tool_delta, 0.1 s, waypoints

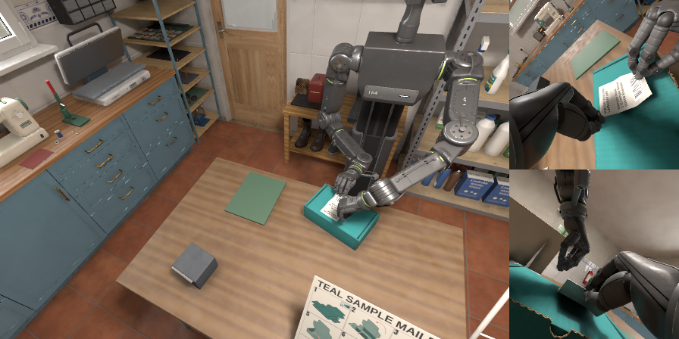R 282 869 673, -47 56 -68, -45 -82 -35, 0, tips 13 32 104, 18 40 105, 4 41 105, -11 38 102, -23 40 92. L 268 861 573, 5 100 -2, 94 -5 -35, 0, tips 10 -36 102, 19 -39 104, 2 -42 106, -10 -42 102, -23 -44 92. Base. Camera 1832, -6 71 70, 100 9 0

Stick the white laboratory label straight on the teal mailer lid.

R498495504523498503500t501509497i499493497m500497498r500500500l500500500 L518463517500500496500t502499500i501498501m500502499l500500500 B500500500
